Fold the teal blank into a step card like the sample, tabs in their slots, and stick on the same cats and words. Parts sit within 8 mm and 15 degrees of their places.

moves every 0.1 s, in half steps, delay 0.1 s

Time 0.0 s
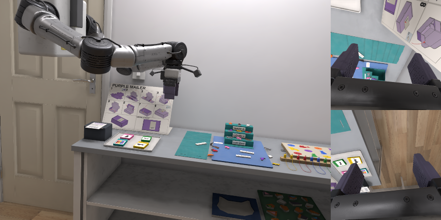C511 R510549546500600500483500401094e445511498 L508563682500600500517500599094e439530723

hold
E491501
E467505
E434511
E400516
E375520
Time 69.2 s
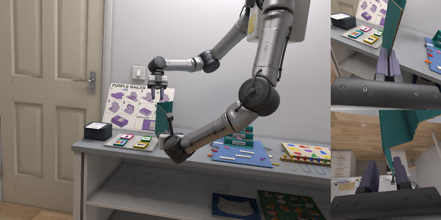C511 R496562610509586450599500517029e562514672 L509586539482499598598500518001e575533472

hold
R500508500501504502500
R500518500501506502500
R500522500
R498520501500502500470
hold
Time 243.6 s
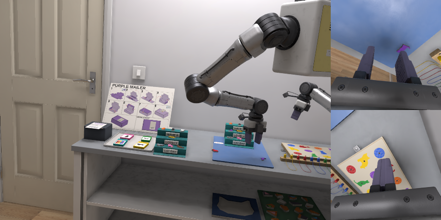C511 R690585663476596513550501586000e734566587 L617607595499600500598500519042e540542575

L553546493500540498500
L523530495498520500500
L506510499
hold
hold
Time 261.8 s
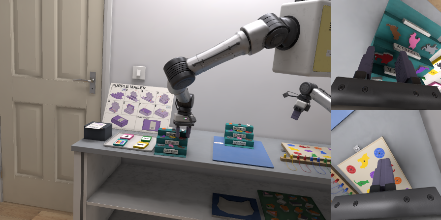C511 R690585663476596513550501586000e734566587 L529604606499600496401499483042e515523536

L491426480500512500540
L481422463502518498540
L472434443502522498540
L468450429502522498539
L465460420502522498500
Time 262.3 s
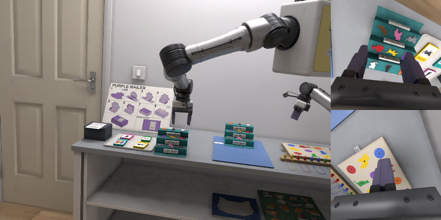C511 R690585663476596513550501586000e734566587 L524587595499600498400499499073e510508522

L466464426502520498500
L475462448502514500500
L488464474502508500500
L497480492
hold
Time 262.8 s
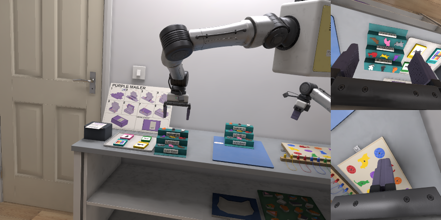C511 R690585663476596513550501586000e734566587 L519578583500600500401499510094e510496511

L500500500
hold
R500500500500500500540
R500500500500500500540
R500500500500500500540
R500500500500500500540
R500500500500500500540
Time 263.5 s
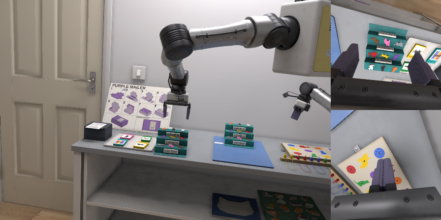C511 R690585663476596513550501586008e734566587 L519578583500600500401500510094e510496510

R500500500500500500540
R500500500500500500540
R500500500500500500540
R500500500500500500540
R500500500500500500540
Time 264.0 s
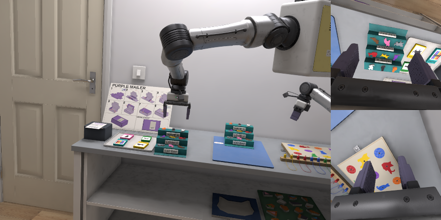C511 R690585663476596513550501586049e734566587 L519578583500600500401500510094e510496510

R500500500500500500536
hold
hold
hold
hold
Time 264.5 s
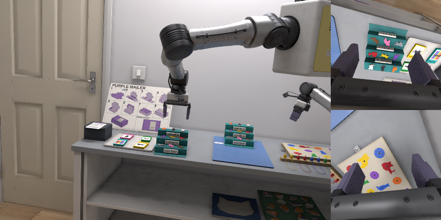C511 R690585663476596513550501586094e734566587 L519578583500600500401500510094e510496510

hold
hold
hold
hold
hold
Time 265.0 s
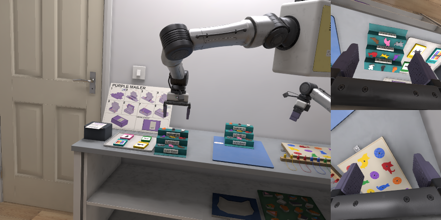C511 R690585663476596513550501586094e734566587 L519578583500600500401500510094e510496510

hold
hold
hold
hold
hold
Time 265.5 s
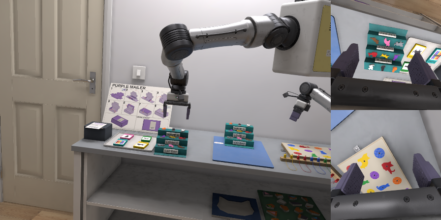C511 R690585663476596513550501586094e734566587 L519578583500600500401500510094e510496510

done
